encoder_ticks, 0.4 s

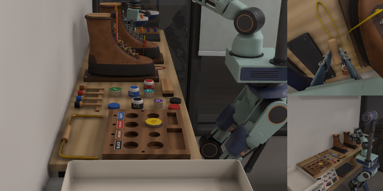R joints 35 65 -27 45 30 70 -46, 543 -481 67, 10 -2 -99, 16 99 0, 31. Torso joints 329. Base. Camera 524 1905 687, -2 -93 -37, -100 2 1
2442,2784,1740,2561,2387,2846,1521,31,329,0,0,2048

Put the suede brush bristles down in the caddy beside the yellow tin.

2451,2705,1735,2550,2362,2934,1526,23,329,0,0,2048
